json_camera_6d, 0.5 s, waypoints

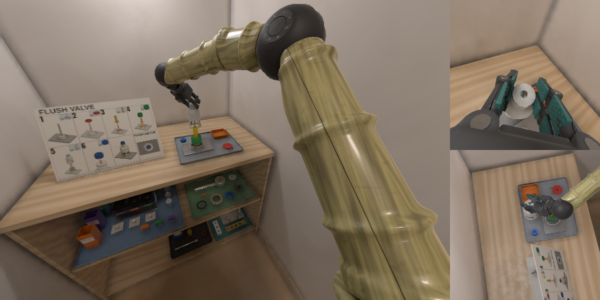R -172 -255 813, 26 18 95, 94 19 -29, 39. Base. Camera 451, 0 -84 -54
{"arm": {"position": [-0.172, -0.255, 0.813], "rotation": [0.233, -0.965, 0.118, 0.938, 0.191, -0.288], "gripper": 0.039}, "base": [0.000, 0.000, 0.000]}

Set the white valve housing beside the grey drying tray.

{"arm": {"position": [-0.172, -0.191, 0.854], "rotation": [0.295, -0.951, 0.094, 0.898, 0.243, -0.367], "gripper": 0.030}, "base": [0.000, 0.000, 0.001]}
